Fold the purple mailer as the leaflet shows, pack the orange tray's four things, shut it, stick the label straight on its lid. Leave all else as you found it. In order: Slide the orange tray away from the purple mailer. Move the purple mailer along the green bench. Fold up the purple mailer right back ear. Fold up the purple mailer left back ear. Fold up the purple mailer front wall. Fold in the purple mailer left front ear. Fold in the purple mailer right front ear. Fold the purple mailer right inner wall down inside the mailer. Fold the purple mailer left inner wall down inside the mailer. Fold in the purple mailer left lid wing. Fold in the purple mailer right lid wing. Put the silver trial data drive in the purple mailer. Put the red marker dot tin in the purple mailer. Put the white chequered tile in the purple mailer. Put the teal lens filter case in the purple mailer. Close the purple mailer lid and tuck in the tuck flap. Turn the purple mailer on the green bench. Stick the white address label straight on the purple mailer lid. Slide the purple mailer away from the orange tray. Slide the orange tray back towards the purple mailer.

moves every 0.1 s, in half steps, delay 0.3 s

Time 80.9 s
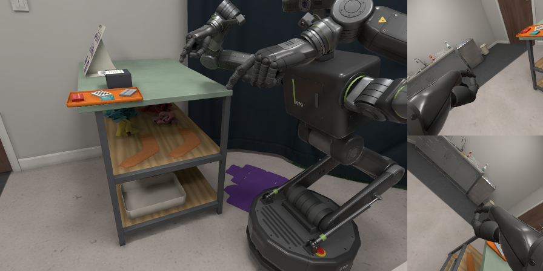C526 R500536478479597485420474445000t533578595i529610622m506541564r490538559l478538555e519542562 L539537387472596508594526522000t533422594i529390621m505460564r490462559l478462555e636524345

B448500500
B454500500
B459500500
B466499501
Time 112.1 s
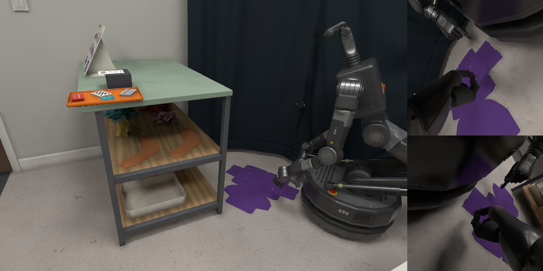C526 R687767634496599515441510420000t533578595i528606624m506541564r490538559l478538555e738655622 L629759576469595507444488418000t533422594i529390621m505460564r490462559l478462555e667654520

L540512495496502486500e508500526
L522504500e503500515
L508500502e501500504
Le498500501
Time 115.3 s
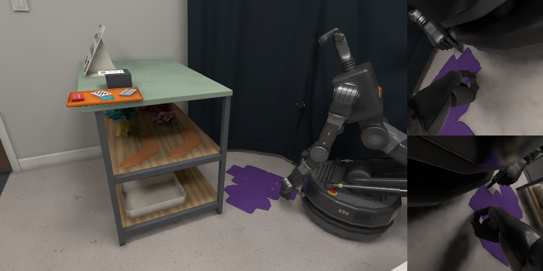C526 R685780630492597521442512420000t533578595i528605625m506541564r490538559l478538555e730661626 L645780575478598502441489420000t533422594i529392622m505460564r490462559l478462555e664660538

R498500497i501507495 Li500495498
Ri501510495 Li500494498
Li500493497
Ri501512496 L502500503501498502500i499492497
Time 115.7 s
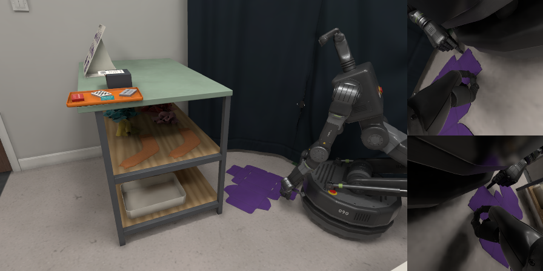C526 R685780630492598520442512420000t533578595i528604622m506541564r490538559l478538555e730661626 L645780576479598502441489420000t533422594i529395623m505460564r490462559l478462555e664660539

R498494497497500502500i501512496 L501496502503498501500i499491497
R498488497493500504500i501513496 L499488503505500497500i499490496
R496480498488500508500 L499478503508500495500
R498472504487500509500i500501501 L496472501512498492500i501496498
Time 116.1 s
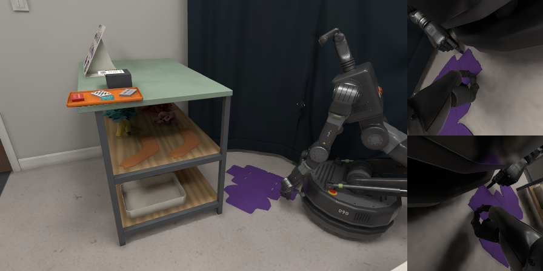C526 R685780630492597521442512420000t533578595i529606620m506541564r490538559l478538555e729661626 L645780576479598503441490420000t533422594i529395623m505460564r490462559l478462555e664660539

R498462508483500511500i499493504 L492464498516500487500i501503501
R498454504482500512500i499494503 L489454498516500485500i501504502
R493446504487500509500i500495502e548498497 L489444498511500488500i500504502
R492436505491500504500e564496503 L488434500507500493500
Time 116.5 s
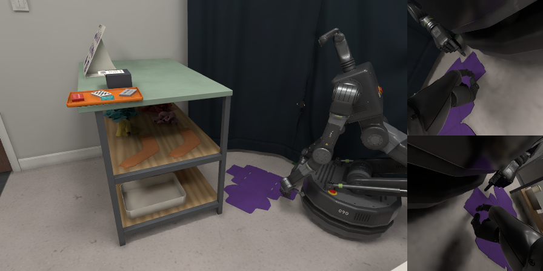C526 R684776630486598512442502419000t533578595i529617618m506541564r490538559l478538555e733661626 L645776577484598510441498419000t533422594i528386619m505460564r490462559l478462555e666661535

R487416506i500498501e579490515 L482418502e528494426
R482400505496500501500e586484532 L479400502501500497500e510486405
R477392501e574480547 L480390506e496480410
R477390501e557482539 L480390506501500497500
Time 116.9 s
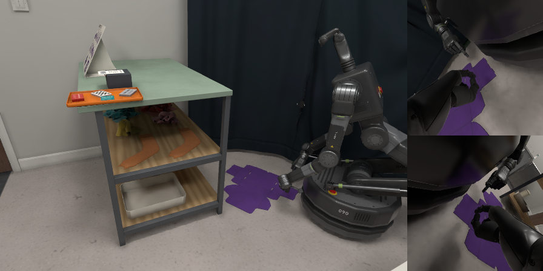C526 R682761632482598503442492419000t533578595i529610621m506541564r490538559l478538555e748660626 L641761577491598517441509419000t533422594i529390621m505460564r490462559l478462555e672660522

R473390503497500499500 L477392505
R472390504 L473390503
R470390505 L469390504502500499500
R470392505 L466390503
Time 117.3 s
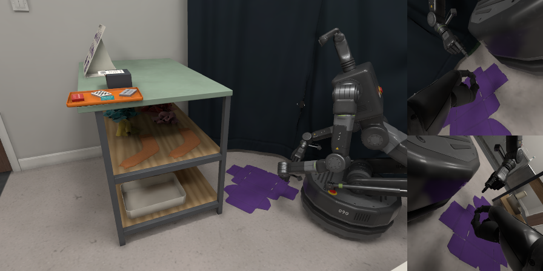C526 R677741632482598502442491419000t533578595i529610621m506541564r490538559l478538555e759657633 L638741578493598517441509420000t533422594i529390621m505460564r490462559l478462555e672657509

R466394503502500503500 L465392501503500501500
R461392502503502505500 L462392501502498503500
R458394499503502505500 L458394499503498505500e474492486
R457396497503500505500 L456396498503500505500
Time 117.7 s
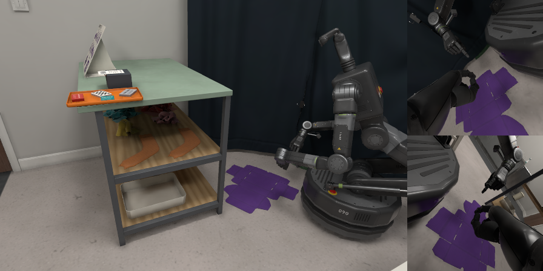C526 R671718632482598502442490419000t533578595i529610621m506541564r490538559l478538555e764655636 L631718579493598518441510420000t533422594i529390621m505460564r490462559l478462555e670654500

R457396497504500507500 L456396498504500507500
R456394495505500508500 L455392496505498508500
R461396495505502508500 L459394496507498507500
R461396495505502508500 L459396496507500507500
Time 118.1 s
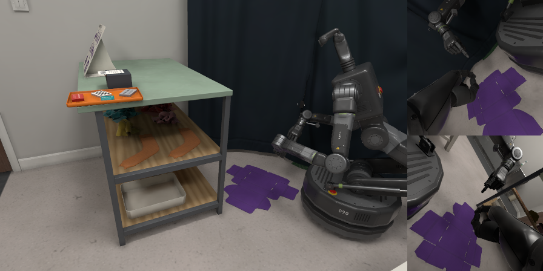C526 R662696632478597504442490419000t533578595i529610621m506541564r490538559l478538555e760656638 L622696578489597520441510420000t533422594i529390621m505460564r490462559l478462555e664652497

R462394496504500507500 L462396496505500508500
R463394495505500508500 L463394495505498508500e451488506
R465394494507502510500 L466392496505498508500
R467392493507502510500e418488549 L468392495507498507500
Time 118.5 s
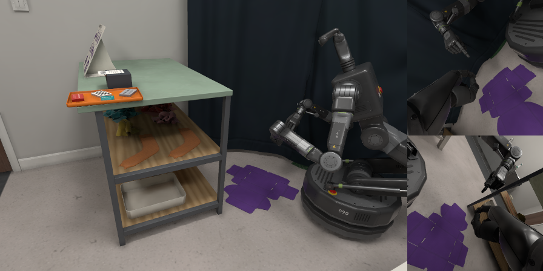C526 R653673631472596509441490420000t533578595i529610621m506541564r490538559l478538555e750658640 L613673578484595525441511420000t533422594i529390621m505460564r490462559l478462555e655649494

R467392493507500510500e413478564 L468392495508498509500
R472400494507500510500e416470569 L472398494508500512500
R483436497504500507500e446478545 L483436497505500508500
R496476501502500503500e483490521
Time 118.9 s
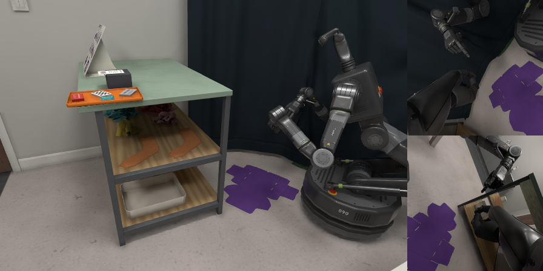C526 R645650631466593514441490420000t533578595i529610621m506540564r490538559l478538555e733658646 L605651577477593529442511419000t533422594i529390621m505460564r490462559l478462555e644646495

R502498499498500501500 L507508503499500498500
hold
hold
hold
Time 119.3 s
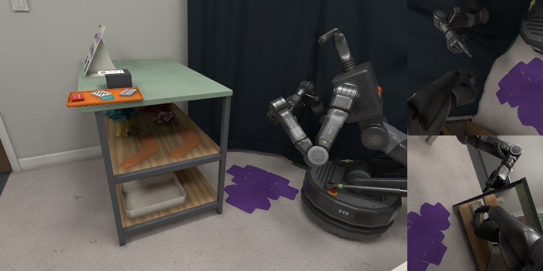C526 R642642629463591516442490419000t533578595i529610621m506541564r490538559l478538555e723655654 L602641576474591531441511420000t533422594i529390621m505460564r490462559l478462555e637643496

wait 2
R501500502
R498502501501496502500
R496506501504494502500
R493510500505492504500e504502492
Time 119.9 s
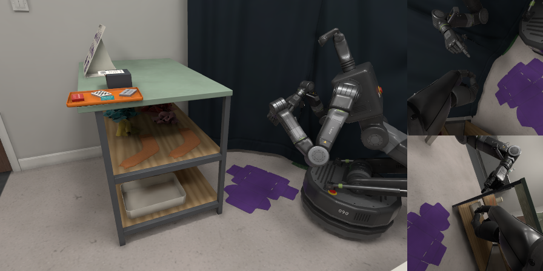C526 R642641629462591515442490419000t533578595i529610621m506541564r490538559l478538555e723655654 L603641576474591531441511420000t533422594i529390621m505460564r490462559l478462555e637643496

R489514502509488506500e506504487
R488518500510486508500e506506484
R486522500511484510500e507508486
R481526500509482511500e509508485
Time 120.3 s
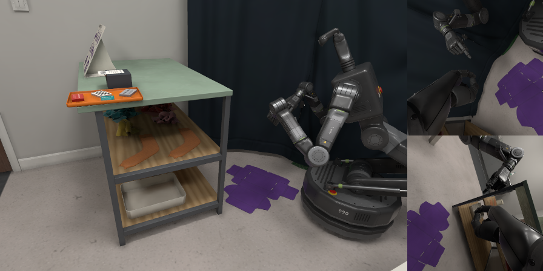C526 R640643629460590516446491416000t533578595i529610621m506541564r490538559l478538555e723655654 L603641576474591531441511420000t533422594i529390621m505460564r490462559l478462555e637643496

R478528500512480511500e508508483
R479532497514478515500e510508479
R479538497518476517500e513508477
R477540498518474517500e513508477
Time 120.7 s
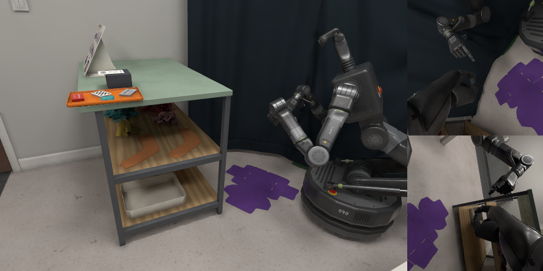C526 R636648630452586517457494410000t533578595i529610621m506541564r490538559l478538555e725656650 L603641576474591531441511420000t533422594i529390621m505460564r490462559l478462555e637643496

R476544497519474518500e512508475
R478550495520472520500e514508474
R481554496523472521500e516508473
R481558496526472521500e516506473
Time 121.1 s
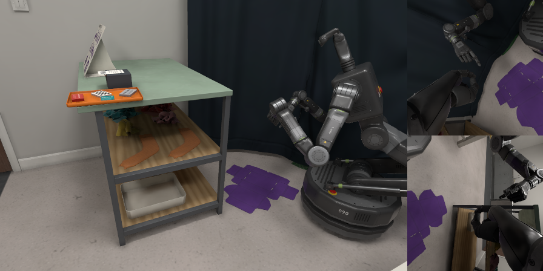C526 R630657629439577518475502403000t533578595i529610621m506541564r490538559l478538555e727658646 L603641576474591531441511420000t533422594i529390621m505460564r490462559l478462555e637643496

R483564497529470522500e516504473
R488568496530470521500e518504476
R495572496533468521500e521504477
R499576496536466519500e521504477
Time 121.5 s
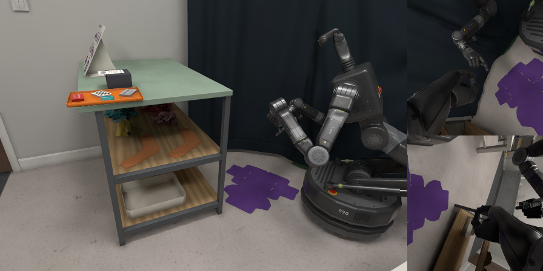C526 R625669628425564516494518402000t533578595i529610621m506541564r490538559l478538555e730659640 L603641576474591531441511420000t533422594i529390621m505460564r490462559l478462555e637643496

R505580497538466518500e520502480
R512582497538464518500e520502482
R521586496539462515500e522502486
R528588496540460514500e521500488
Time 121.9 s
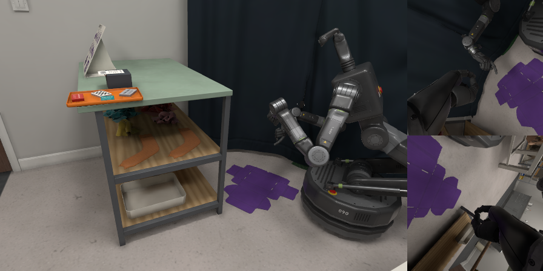C526 R623684627413549511512542410000t533578595i529610621m506541564r490538559l478538555e734660635 L603641576474591531441511420000t533422594i529390621m505460564r490462559l478462555e637643496

R536590496541458511500e521498491
R542590499542456509500e520498494
R549590499542456509500e519500497
R554586498539454508500e521500498
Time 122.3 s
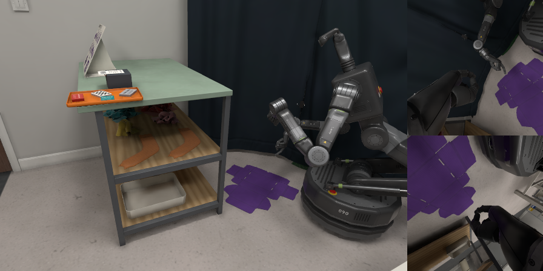C526 R628703625407537497529568432000t533578595i529610621m506541564r490538559l478538555e739660631 L603641576474591531441511420000t533422594i529390621m505460564r490462559l478462555e637643496

R560582497537452505500e518498498
R562578495534452504500e516498499
R563574494531454504500e516498499
R568572494528454503500e516498499
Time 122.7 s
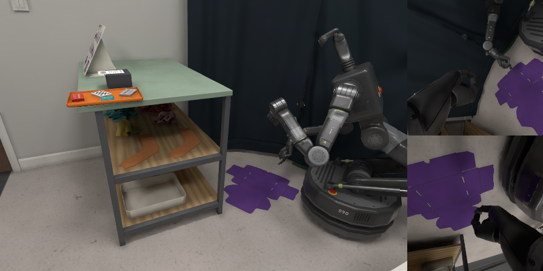C526 R638723624409535477541585467000t533578595i529610621m506541564r490538559l478538555e744660630 L603641576474591531441511420000t533422594i529390621m505460564r490462559l478462555e637643496

R567562492526456502500e516498499
R567556492523458502500e513498498
R567554492520460501500e513498498
R561546494517464501500e509498499
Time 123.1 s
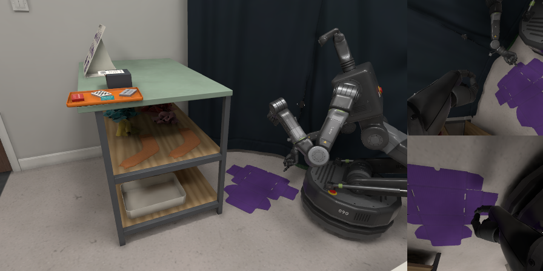C526 R652739622420540456544590501000t533578595i529610621m506541564r490538559l478538555e748660630 L603641576474591531441511420000t533422594i529390621m505460564r490462559l478462555e637643496

R557542492516466499500e509498499
R551534493514470500500e509498499
R544528495510474501500e507500500
R539522498507478500500e506500498
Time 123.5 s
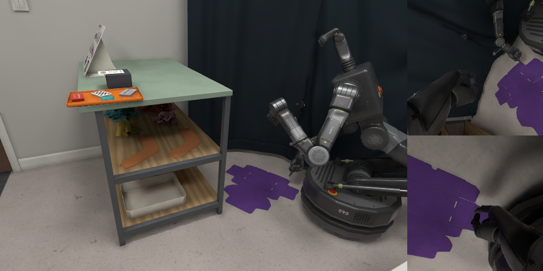C526 R666750620435547441539588526000t533578595i529610621m506541564r490538559l478538555e751659630 L603641576474591531441511420000t533422594i529390621m505460564r490462559l478462555e637643496

R532518498506482498500e504500499
R522512497504486499500e503498501
R516508499504492499500
hold
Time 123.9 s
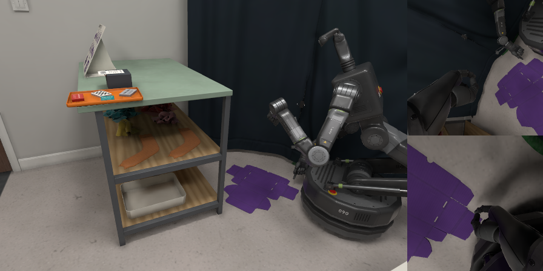C526 R677757618447552433533586540000t533578595i529610621m506541564r490538559l478538555e753659630 L603641576474591531441511420000t533422594i529390621m505460564r490462559l478462555e637643496

R502500499500500500500
hold
R500498500
hold
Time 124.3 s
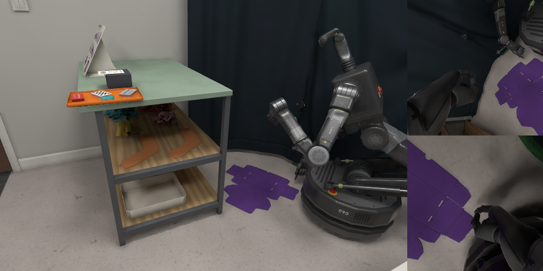C526 R679758618450553432531585543000t533578595i529610621m506541564r490538559l478538555e753659630 L603641576474591531441511420000t533422594i529390621m505460564r490462559l478462555e637643496

hold
L498500501499502503500
L495504503501504504500
L493508504502504506500
L490514507504506509500
L486522507503508512500
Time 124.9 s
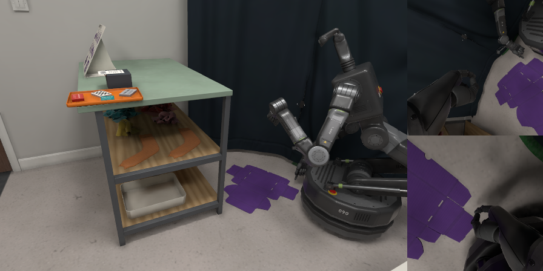C526 R679758618450553432531585543000t533578595i529610621m506541564r490538559l478538555e753659630 L602641576473591531441510420000t533422594i529390621m505460564r490462559l478462555e637643496

L482528509503512515500
L481532510504514517500e512512511
L479538512503514519500e516514513
L480544513504516524500e517514511
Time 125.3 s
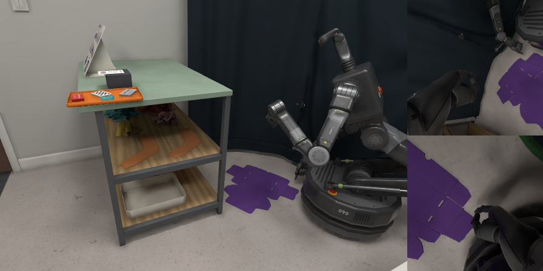C526 R679758618450553432532585543000t533578595i529610621m506541564r490538559l478538555e753659630 L600645578469589534437508423000t533422594i529390621m505460564r490462559l478462555e638644496

L477550513503518527500e515514509
L477556513503520527500e517514511
L480562513503524529500e518512512
L483570514500526533500e520514513
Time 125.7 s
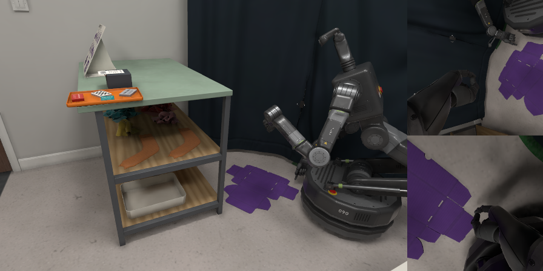C526 R679758618450553432531585543000t533578595i529610621m506541564r490538559l478538555e753658630 L595653580461583540428500431000t533422594i529390621m505460564r490462559l478462555e641646498

L486576512499526534500e523514513
L490578511497530535500e523514513
L496582512496534538500e524514515
L502588511495536539500e526514514
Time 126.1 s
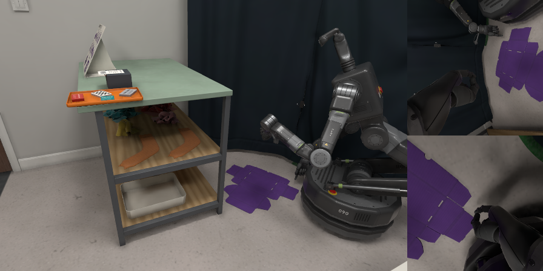C526 R679758618450553432532585543000t533578595i529610621m506541564r490538559l478538555e753659630 L589667584452573549419484444000t533422594i529390621m505460564r490462559l478462555e645649500

L511592510494538538500e526514514
L518592510494542538500e527514516
L526592507492544539500e529514515
L535592506490548540500e529512515
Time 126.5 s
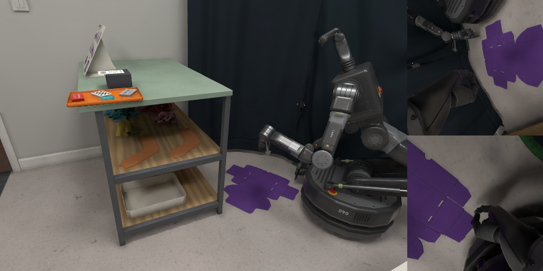C526 R679758618450553432532585543000t533578595i529610621m506541564r490538559l478538555e753658630 L588685587447560560415461464000t533422594i529390621m505460564r490462559l478462555e650652503

L542590506491550537500e529510515
L551590505491552534500e528510517
L558588505491554534500e530510516
L564584503490558533500e527510516
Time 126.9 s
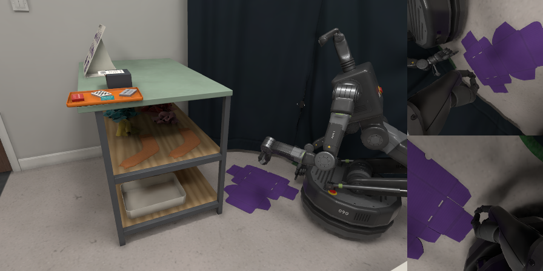C526 R679758618450553432531585543000t533578595i529610621m506541564r490538559l478538555e753659630 L593705589453550573423436494000t533422594i529390621m505460564r490462559l478462555e656655506

L569578500491558530500e527508516
L575574498493558529500e529506515
L575568498494558528500e526506514
L577564497495556525500e524506515
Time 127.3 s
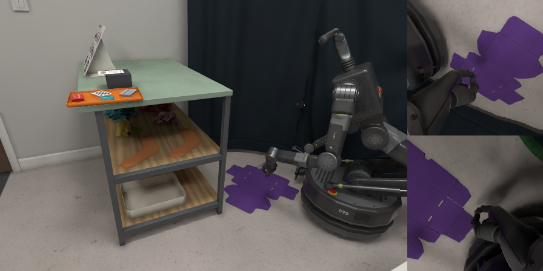C526 R679758618450553432531585543000t533578595i529610621m506541564r490538559l478538555e753659630 L606724590474545585446420525000t533422594i529390621m505460564r490462559l478462555e662657510

L575560494496554519500e523506513
L575552494498552518500e522504512
L571546492497550517500e521502510
L567540492498546516500e519502511
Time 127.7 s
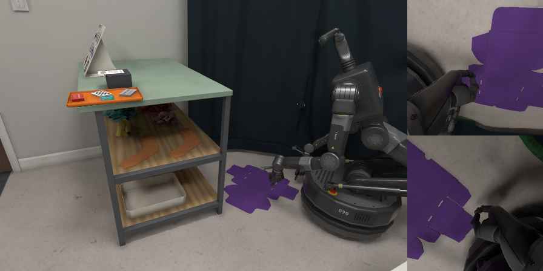C526 R679758618450553432531585543000t533578595i529610621m506541564r490538559l478538555e753659630 L626741590506547588482414547000t533422594i529390621m505460564r490462559l478462555e670658513

L566536490499544513500e518502510
L558530490499538510500e515502509
L548524493499532510500e513500508
L541520493500528507500e511500505
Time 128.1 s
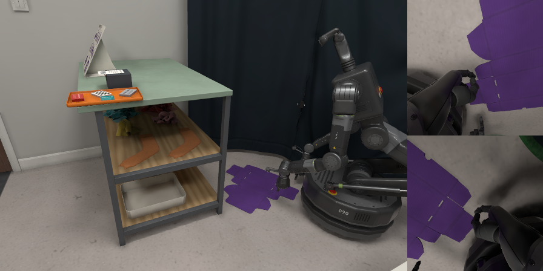C526 R679758618450553432531585543000t533578595i529610621m506541564r490538559l478538555e753659630 L639750588528549582507413550000t533422594i529390621m505460564r490462559l478462555e673659515

L534514494499524506500e508502504
L526510495501518504500e507500503
L515504497502510503500
hold
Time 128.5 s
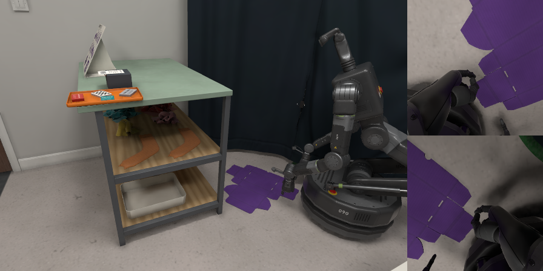C526 R679758618450553432531585543000t533578595i529610621m506541564r490538559l478538555e753658630 L651756586545552573525415545000t533422594i529390621m505460564r490462559l478462555e676659516

hold
L500498500
hold
hold
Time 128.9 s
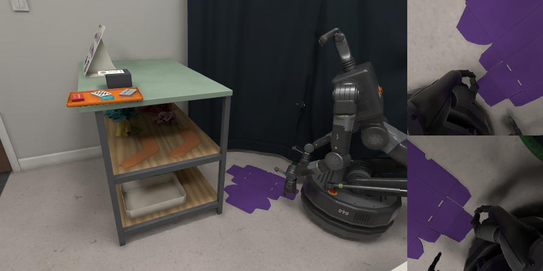C526 R679758618450553432531585543000t533578595i529610621m506541564r490538559l478538555e753658630 L655758585550553569531415542000t533422594i529390621m505460564r490462559l478462555e677659517

Lt500502502i499500500
Lt499515515i496501501m500499501
Lt494544531i491502502m501499505r500500502l501500501
Lt488571529i492504503m501499506r500499505l501500503
Lt486567516i492504502m501498508
Lt487549501i494503501m500498505
Lt493527495m500498504
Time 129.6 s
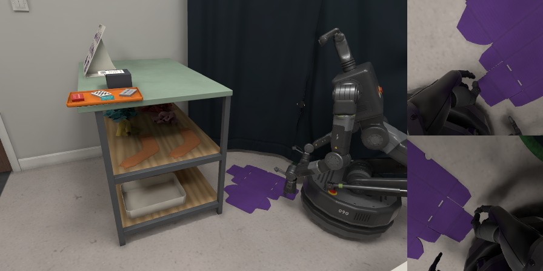C526 R679758618450553432531585543000t533578595i529610621m506541564r490538559l478538555e753658630 L655758585550553569531415543007t530447618i522391623m506459567r490462560l478462555e677659517

Lr500499501l501499501
hold
Lr500499501
Rt499498502i499500500 Lr500499501l500499501
